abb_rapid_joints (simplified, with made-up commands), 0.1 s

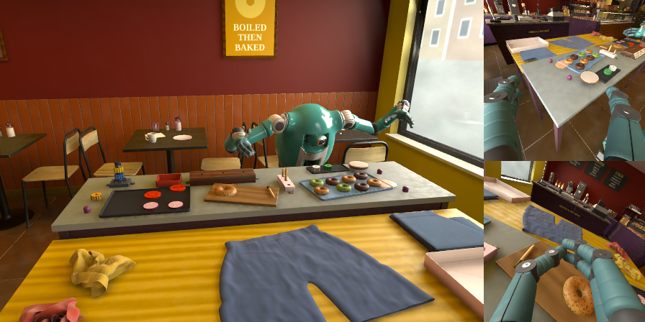R joints 22 67 36 102 -112 43 -117, 601 -538 1040, 98 5 -19, 14 -88 46, 0, tips 0 -5 145, 12 5 146, -12 4 146. L joints -11 59 82 118 -51 75 -121, 340 436 1089, 72 -61 -32, -64 -77 1, 126, tips 0 75 145, 12 -74 147, -12 -74 147. Torso joints 373. Base. Camera 2031 -835 1514, -93 17 -33, 18 98 0
T_ROB_R: MoveAbsJ [22.3,67.3,36.1,102.5,-111.9,42.8,-117.5], v10, fine, tool0;
T_ROB_R: g_MoveTo 0.0;
T_ROB_R: Set_thumb [0.0,-4.6,145.1];
T_ROB_R: Set_index [11.5,4.8,146.1];
T_ROB_R: Set_middle [-11.5,4.3,146.2];
T_ROB_L: MoveAbsJ [-11.5,59.4,81.6,118.3,-50.7,74.8,-120.7], v10, fine, tool0;
T_ROB_L: g_MoveTo 126.1;
T_ROB_L: Set_thumb [0.0,75.2,145.4];
T_ROB_L: Set_index [11.5,-74.1,146.5];
T_ROB_L: Set_middle [-11.5,-74.1,146.5];
Set_torso [373.0];
Set_base [0.0,0.0,0.0];

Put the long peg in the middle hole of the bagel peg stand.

T_ROB_R: MoveAbsJ [22.3,67.3,36.2,102.4,-111.7,42.8,-117.6], v300, fine, tool0;
T_ROB_R: Set_thumb [0.0,-2.8,144.4];
T_ROB_R: Set_index [11.5,2.7,145.3];
T_ROB_R: Set_middle [-11.5,1.9,144.9];
T_ROB_L: MoveAbsJ [-11.5,59.4,81.7,118.3,-50.6,74.8,-120.6], v300, fine, tool0;
Set_base [49.6,-14.1,0.1];
